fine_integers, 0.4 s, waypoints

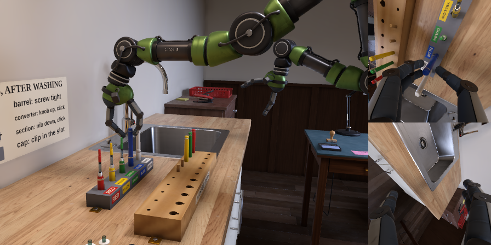R 393 -339 201, 67 -27 -70, 64 -27 72, 126, tips 0 -75 146, 12 74 147, -12 74 147. L 724 185 144, -25 -8 -96, 92 29 -27, 22, tips 0 20 145, 12 -19 146, -12 -19 147. Base. Camera 306 1034 365, 27 -94 -20, -96 -28 2
39266,-33860,20138,20073,13478,5748,12610,0,-7487,14558,1151,7367,14672,-1151,7368,14672,72390,18458,14392,-17531,-23927,3266,2208,0,2021,14541,1152,-1874,14634,-1151,-1921,14666,0,0,0

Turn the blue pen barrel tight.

39264,-33853,20140,20070,13473,5760,12610,0,-7483,14560,1152,7360,14675,-1152,7360,14675,72125,18738,14354,-4071,-30513,4231,2273,0,2014,14515,1152,-1973,14627,-1151,-1886,14653,7,-7,0
